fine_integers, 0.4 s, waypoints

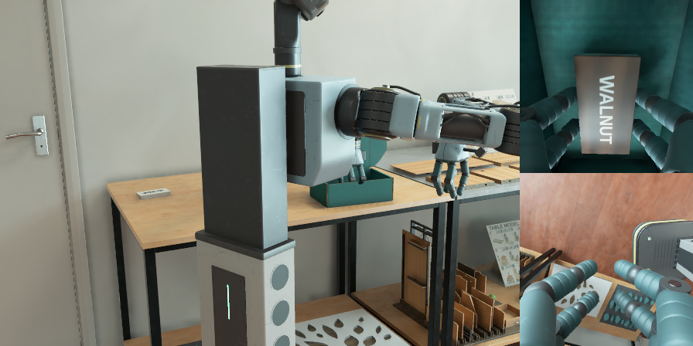R 414 -239 141, 0 0 -100, -100 7 0, 15, tips 19 -16 131, 19 16 131, -19 16 131, -19 -16 131. L 602 196 39, -1 0 -100, 52 85 0, 49, tips 18 33 131, 19 -32 131, -19 -33 131, -19 32 131. Base. Camera -981 -877 545, 71 67 -23, 68 -73 -3
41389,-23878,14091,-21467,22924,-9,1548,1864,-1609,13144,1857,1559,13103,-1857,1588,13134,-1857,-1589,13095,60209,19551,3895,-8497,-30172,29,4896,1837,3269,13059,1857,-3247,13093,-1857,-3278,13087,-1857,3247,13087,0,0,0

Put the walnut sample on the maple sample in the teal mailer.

41411,-23902,14066,-21469,22925,-4,1589,1863,-1628,13150,1857,1590,13113,-1857,1665,13202,-1857,-1617,13143,60255,19544,3481,-8503,-30226,-6,6238,1837,4039,13089,1857,-4046,13110,-1857,-4070,13101,-1857,4018,13098,13,-1,0
